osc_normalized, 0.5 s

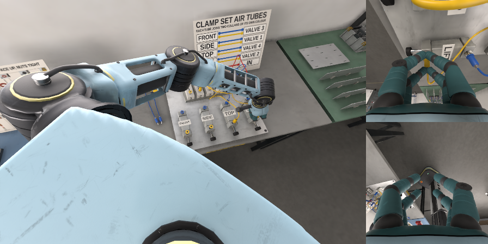R 442 -545 354, -8 12 -99, -83 -56 0, 25, tips 19 -20 131, 19 21 131, -19 20 131, -19 -21 131. L 545 -76 101, 25 -24 -94, 73 69 2, 0, tips 19 3 132, 19 -8 133, -19 -6 132, -19 7 132. Base. Head 35 67. Camera 96 32 712, 32 23 -92, 58 -81 0

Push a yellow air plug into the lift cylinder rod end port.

[0.004, -0.001, -0.001, 0.000, 0.000, 0.000, 0.56, 0.000, 0.000, 0.000, 0.000, 0.000, 0.000, 0.000, 0.000, 0.000, 0.000, 0.000, 0.000, 0.006, -0.002, 0.020, 0.000, 0.000, 0.000, 0.69, 0.000, 0.136, 0.019, 0.000, -0.132, 0.026, 0.000, -0.153, 0.021, 0.000, 0.148, 0.028, 0.000, 0.000, 0.000, 0.000, 0.000]
